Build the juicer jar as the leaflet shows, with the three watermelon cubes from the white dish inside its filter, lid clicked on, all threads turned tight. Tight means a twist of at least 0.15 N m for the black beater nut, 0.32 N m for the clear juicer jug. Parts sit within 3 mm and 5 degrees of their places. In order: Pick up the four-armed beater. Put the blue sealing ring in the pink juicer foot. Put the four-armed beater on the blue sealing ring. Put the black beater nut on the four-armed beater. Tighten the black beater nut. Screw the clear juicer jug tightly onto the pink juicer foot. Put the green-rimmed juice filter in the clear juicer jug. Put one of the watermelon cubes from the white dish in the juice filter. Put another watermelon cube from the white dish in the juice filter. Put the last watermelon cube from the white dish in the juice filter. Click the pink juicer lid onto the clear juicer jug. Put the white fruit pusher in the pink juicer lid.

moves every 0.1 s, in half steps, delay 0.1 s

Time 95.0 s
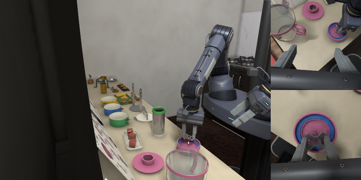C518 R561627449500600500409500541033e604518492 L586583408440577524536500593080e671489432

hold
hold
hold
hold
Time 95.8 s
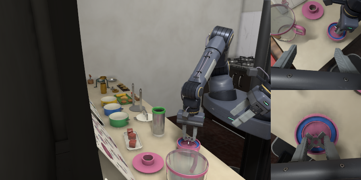C518 R561628449500600500409500541033e603519492 L586583409440577524536500593080e671489432

hold
hold
R501502502
R500506503
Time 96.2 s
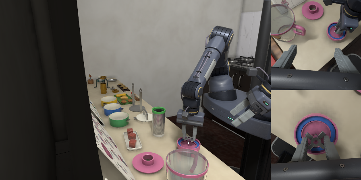C518 R561628449500600500409500541033e603519492 L586583409440577524536500593080e671489432

R500512503497500500500
R500516503
R500518503
R501520502
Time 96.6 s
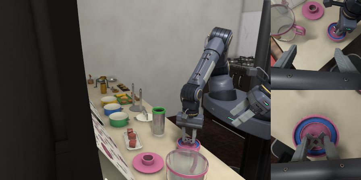C518 R560632449500600499409500541033e602520491 L586583409440577524536500593080e671489432

R501518502
R501518502
R502514503
R501506502
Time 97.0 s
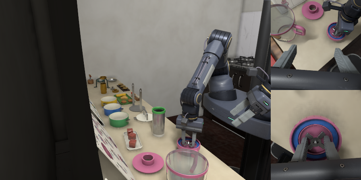C518 R560635449500600499409500541033e601523490 L586583409440577524536500593080e671489432

R501504502
hold
hold
R501504502498500501510
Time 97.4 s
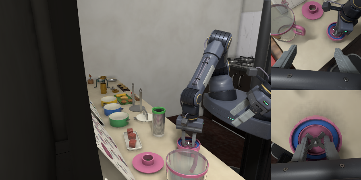C518 R560635449500600499409500541033e601523490 L586583409440577524536500593080e671489432

R501504502498500501508
hold
hold
R501500502500500500500
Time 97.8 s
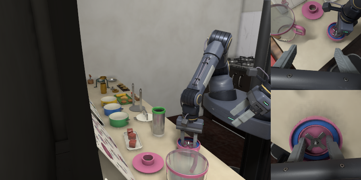C518 R560636449500600499409500541041e601523490 L586583409440577524536500593080e671489432

R502500503
R502496503
R502490503
R500480503
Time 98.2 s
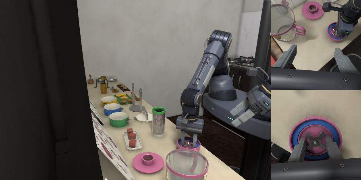C518 R561635449500600499409500541041e601522490 L586583409440577524536500593080e671489432

R500466507498500501500
R499454516495502504500
R499444528492502506500
R495440544490504507500
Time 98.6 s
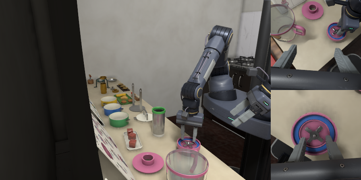C518 R560624454496600495409499542041e604515495 L586583409440577524537500593080e671489432

R493442558488504507500
R492444569484504509539
R489448576486506511500
R487450580486506511500
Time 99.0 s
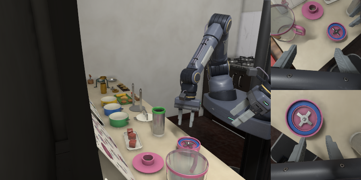C518 R558613468489598484411497546041e607501511 L586583409440577524537500593080e671489432

R486454578484506509500
R482454583484506509500
R480458587484506509500
R478460587483506510500e494470612
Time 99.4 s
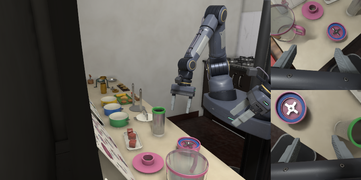C518 R555604484482595474413497550080e607491531 L586583409440577524537500593080e671489432

R475460586483506510500
R473462588484504509500
R473464588484504509500
R471468584484506509500
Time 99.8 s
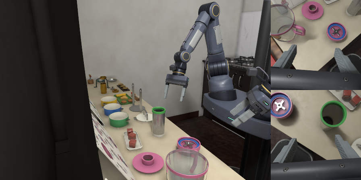C518 R549596502474589463415497553080e608487556 L586583409440577524537500593080e671489432

R471470584483506508500
R470472583483504508500
R471474582486504508500
R470474577486504508500
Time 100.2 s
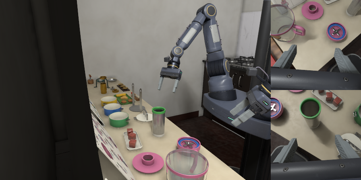C518 R542590523466582453418499557080e612489575 L586583409440577524537500593080e670489432

R475476566488504507500
R481482552489504506500
R490488533494502505500
R494492519497500502500
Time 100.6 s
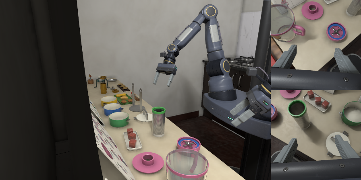C518 R538586532462577448419500559080e616489579 L586583409440577524537500593080e670489432

hold
R500500503
hold
hold
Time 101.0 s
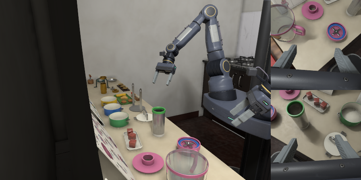C518 R538586533463577448419500558080e616489579 L586583409440577524536500593080e671489432

hold
hold
R504500499
hold
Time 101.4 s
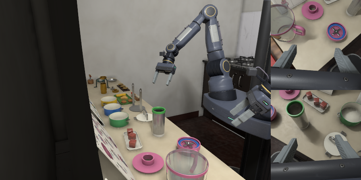C518 R538586533463577448419500558080e616489579 L586583409440577524536500593080e671489432

hold
hold
B500499500
B502495498
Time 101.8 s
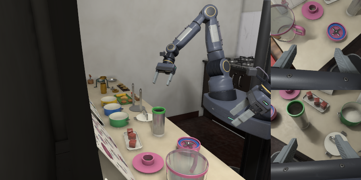C518 R538586533463577448419500558080e616489580 L586583409440577524537500593080e670489432

B503490496
B505484494
B507479493
R500500503 B508474491
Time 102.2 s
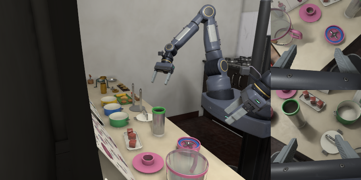C518 R534586541462577449420500560080e613489586 L579583417441577525538500592080e665489437

B510468489
B511463487
B512459486
B514455484
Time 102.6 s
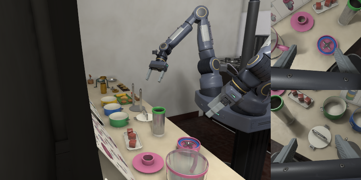C518 R525586561459577450422500563080e606489601 L566583435442577527542500591080e653489451

B515451482
B516447481
B517443480
B518441479
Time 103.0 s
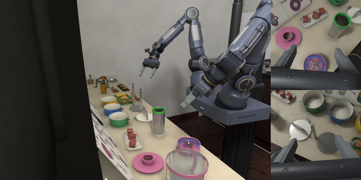C518 R514586589457577453426500568080e598489623 L547583461443577531547500588080e636489470

B519436478
B519436477
B520433476
B520431476
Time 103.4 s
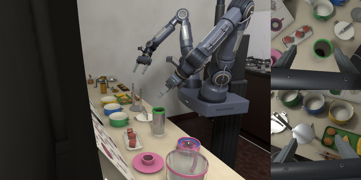C518 R503586619454577456431500572080e589489651 L529583489446577534553500585080e616489497

B520430476
B520430475
B521429475
B521428474
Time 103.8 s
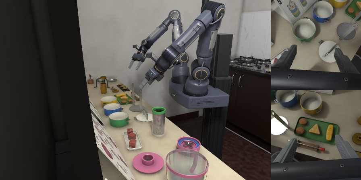C518 R493586661450577460437500578080e582489682 L507583530449577539560500580080e597489526

B521428475
B521431476
B521431476
B519435477
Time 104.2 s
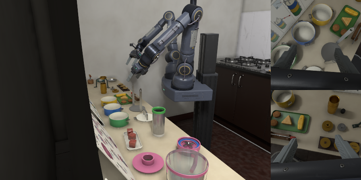C518 R487587695448577463442500582080e576489714 L493583563451577542565500576080e580489557

B519435477
B518439478
B517443480
B516447481
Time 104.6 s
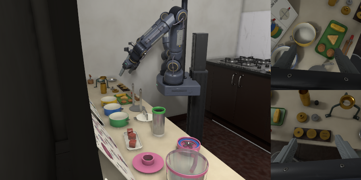C518 R483586733445577467448500586080e574489742 L479583601454577545570500571080e567489585

B515450482
B514452483
B513457485
B512462487
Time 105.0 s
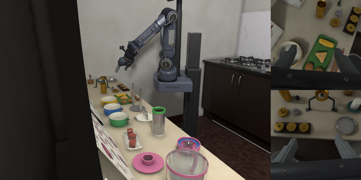C518 R482586758444577469453500588080e573489764 L472583626457577547574500568080e558489607

B510467488
B508472490
B507476492
B506482494
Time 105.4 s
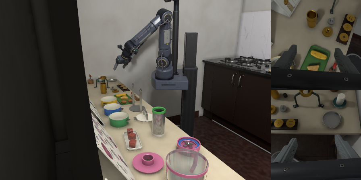C518 R482586773443577471455500589080e573489777 L468583642458577548575500566080e554489622

B504488495
B502494497
hold
hold
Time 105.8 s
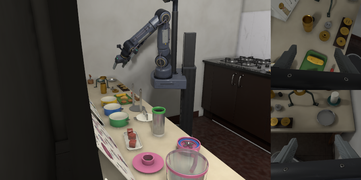C518 R482586776442577471456500590080e574489781 L467583645458577549576500565080e552489625

hold
hold
hold
hold
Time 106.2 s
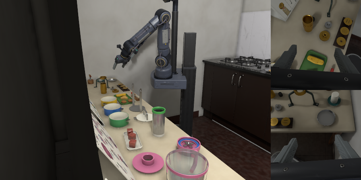C518 R482586776443577471456500590080e573489781 L467583644458577549576500565080e552489625

L499500502496504503462
L498504504493510506500
L494508508487520509500
L487512514479530512500
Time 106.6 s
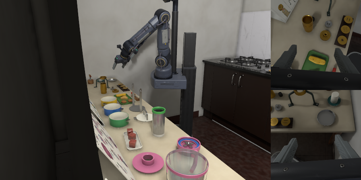C518 R482586776442577472456500590080e573489781 L466584646460578548583509556070e550489626

L482516520470544517500
L477518525465554523500
L471522528461564526500
L468524531458570524500
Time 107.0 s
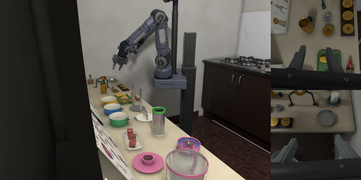C518 R482586776442577472456500590080e574489781 L461588651464583543593531518042e542489631

L468524531459572523500
L466524535460576523500
L464524534461576522500
L465522532465574519500
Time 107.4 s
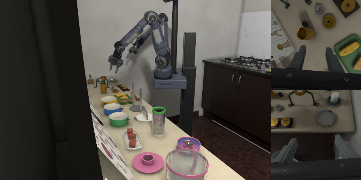C518 R482586776442577472456500590080e574489781 L453594658472590534580542457042e530491637

L463522536466580517500
L462524535466580515500
L458524538466584515500
L458524538469584514500
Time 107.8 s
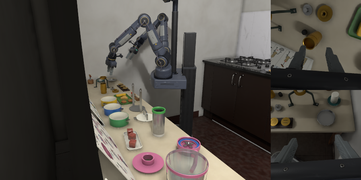C518 R482586776442577472456500590080e574489781 L444599666479594526532531411042e518495644

L460526539471584511500
L460528539472582507500
L457530540475584506500
L459532540477584502500
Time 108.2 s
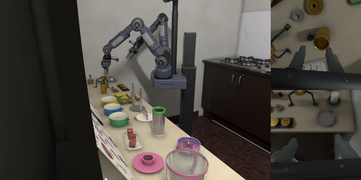C518 R482586776442577472456500590080e574489781 L435606675487598516470512405042e505503651

L462536539479584501500e443552537
L463544540480586500500
L470550535483582499500
L477556531484580497500
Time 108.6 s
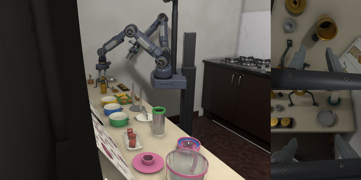C518 R482586776442577472456500590080e574489781 L427615683495600507419500441042e493516658

L485554522488570497500
L492548512490556498500
L498534504495538497500
L502520501496522498500
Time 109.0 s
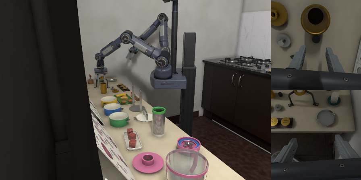C518 R482586776442577471456500590080e574489781 L424626687500600500402500482042e486526661

hold
L502500501500502500500
hold
hold
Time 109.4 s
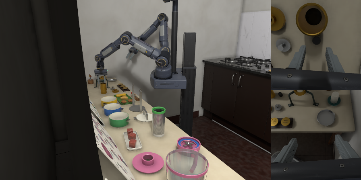C518 R482586776442577471456500590080e574489781 L424627687501600500401501485042e486527662

hold
hold
L501498498
L500498496
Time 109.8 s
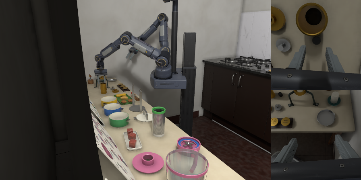C518 R482586776442577471456500590080e574489781 L424627687501600500401501484042e486527662

hold
hold
hold
L502506501
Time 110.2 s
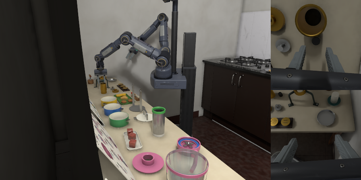C518 R482586776442577471456500590080e574489781 L424627687500600500401500484042e486527661

L501516503501500503500
L502534501
L502548501
L500554500
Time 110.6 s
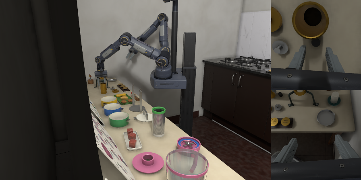C518 R482586776442577471456500590080e574489781 L424634687500600500401500484042e484530662

L500552500
L503540499
L503528499500500500460
L503512499500500500460
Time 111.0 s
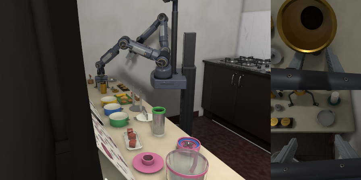C518 R482586776442577471456500590080e574489781 L424644687500600500401500484042e481536663

L503504499500500500460
hold
hold
L500498500500500500469
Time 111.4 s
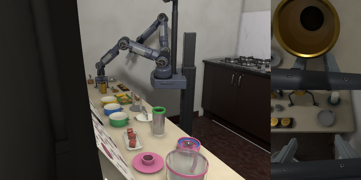C518 R482586776442577471456500590080e574489781 L424644687500600500401500484024e481536663

hold
hold
L503496499
L503492499
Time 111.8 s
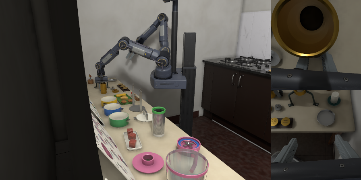C518 R482586776443577471456500590080e574489781 L424644687500600500401500484024e481536663

L502486501501496503500
L501476503503486504500
L504466506504476502500
L506454511507460503500
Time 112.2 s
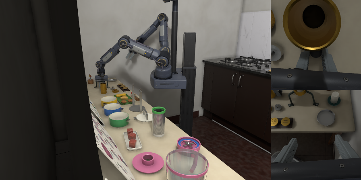C518 R482586776443577471456500590080e574489781 L424638688498600502404499471024e483532663

L509444518509444504500
L517434521513430506500
L522434519514424504500
L529436509516422503500
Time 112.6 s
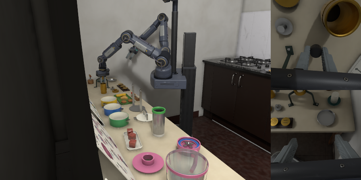C518 R482586776443577471456500590080e574489781 L428624693491599509432500426024e490520664

L536438499519418502500
L540446486522418501500
L541450475523418498500
L542454467526416497500e555448482
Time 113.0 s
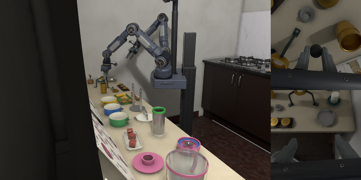C518 R482586776443577471456500590080e574489781 L435614690484597516480513403024e502507662

L541456464527416495500
L540458461529416494500
L539462459531418490500
L538466456534418489500
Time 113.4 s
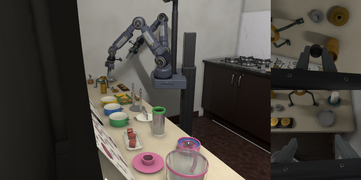C518 R482586776443577471456500590080e574489781 L444604680475593525549535420024e514497655

L537466458534418489500
L535466459535422487500
L534468461538424485500
L535468459541424484500
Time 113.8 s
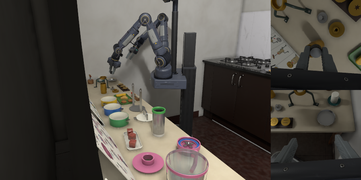C518 R482586776443577471456500590080e574489781 L452597672467588533586543473024e526491646

L535468459542424482500
L533466462542424480500
L534466465543428478500
L533468467543432478500
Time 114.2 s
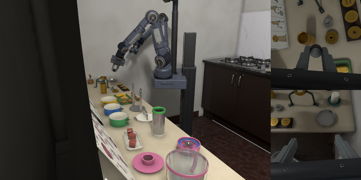C518 R482586776443577471456500590080e574489781 L458591664460583539591530529024e538488637

L530470470542438480500
L524474476535448481500
L518478484527460484500
L513486491518474489500
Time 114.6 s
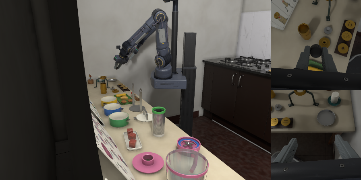C518 R482586776443577471456500590080e573489781 L463586659455578543574505567024e548488629

L507490494511486494500
hold
hold
L503500499
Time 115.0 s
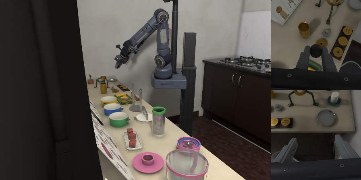C518 R482586776443577471456500590080e573489781 L464585658454577545570500572024e550489628

hold
L503498499
B499503501
B498507502
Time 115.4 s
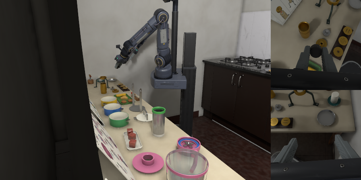C518 R482586776443577471456500590080e573489780 L464585658454577544569500572024e550489627

B496513504
B494518507
B492523508
B491528510
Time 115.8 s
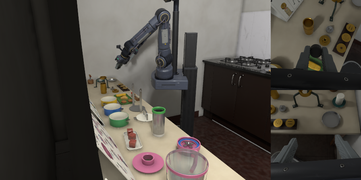C518 R482586766443577470454500589080e573489773 L466585648453577544568500573024e553489619

B489534512
B488538513
B486543515
B484546516
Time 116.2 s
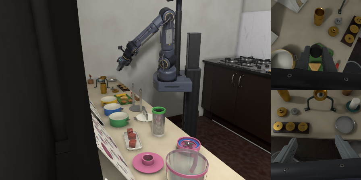C518 R483586745444577468450500587080e573489755 L471585626452577542565500576024e559489601

B483550517
B482554519
B481558520
B480560521
